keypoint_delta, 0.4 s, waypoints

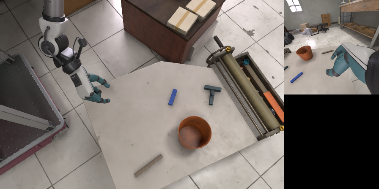R -125 775 328, 63 77 4, 7 -1 -100, 25, tips 15 19 124, 16 75 125, 6 43 74, -10 40 67. Camera 969, 0 92 38, 100 0 0

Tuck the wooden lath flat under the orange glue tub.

R546540352475505537501505533t500500500i500500500m500500500r500500500
